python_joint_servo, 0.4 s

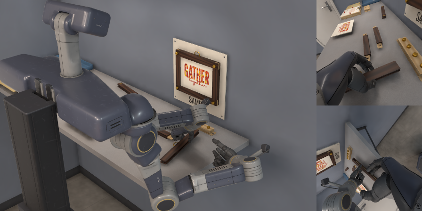R joints 2 25 33 77 57 -105 70, 519 -155 1042, 11 97 23, 40 17 -90, 54, tips 15 12 124, 24 81 126, 6 82 125, -10 40 66, -22 39 59. L joints -31 51 -3 43 -39 -105 136, 587 68 954, 36 8 -93, 22 -98 0, 23, tips 15 -26 124, 24 -63 126, 6 -64 125, -10 -40 63, -21 -39 57. Torso joints 689. Base. Camera -607 -1062 1964, 60 65 -46, 73 -69 -3
right.servo_j([0.029, 0.436, 0.573, 1.347, 0.998, -1.836, 1.224])
right.gripper.move(0.054)
right.move_thumb(0.015, 0.012, 0.124)
right.move_index(0.024, 0.081, 0.126)
right.move_middle(0.006, 0.082, 0.125)
right.move_ring(-0.010, 0.040, 0.066)
right.move_little(-0.022, 0.039, 0.059)
left.servo_j([-0.533, 0.884, -0.053, 0.753, -0.675, -1.839, 2.366])
left.gripper.move(0.023)
left.move_thumb(0.015, -0.026, 0.124)
left.move_index(0.024, -0.063, 0.126)
left.move_middle(0.006, -0.064, 0.125)
left.move_ring(-0.010, -0.040, 0.063)
left.move_little(-0.021, -0.039, 0.057)
torso.move(0.689)
base.move(0.000, 0.000, 0.000)

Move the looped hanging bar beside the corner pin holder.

right.gripper.move(0.055)
right.move_thumb(0.015, 0.012, 0.125)
right.move_little(-0.021, 0.039, 0.059)
left.servo_j([-0.512, 0.809, -0.030, 1.036, -0.638, -1.883, 2.272])
left.gripper.move(0.008)
left.move_thumb(0.017, -0.044, 0.120)
left.move_index(0.023, -0.054, 0.123)
left.move_middle(0.006, -0.056, 0.122)
left.move_ring(-0.010, -0.040, 0.060)
left.move_little(-0.020, -0.039, 0.055)
